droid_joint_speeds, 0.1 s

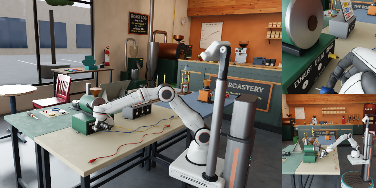R joints -35 37 77 -79 90 127, 736 225 57, 53 -4 -85, 2 -100 6, 0, tips 25 52 154, 27 82 156, 9 64 89, -14 61 80, -31 60 72. Torso joints 347. Base. Camera -329 1309 691, 53 -81 -24, -83 -56 4

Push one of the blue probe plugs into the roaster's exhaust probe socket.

[0.03, 0.37, -0.55, 0.01, 0.47, -0.10, 1.00, 0.000, 0.000, 0.000, 0.000, 0.000, 0.000, 0.000, 0.000, 0.000, 0.000, 0.000, 0.000, 0.000, 0.000, 0.000, 0.000, 0.000, 0.000, 0.00]
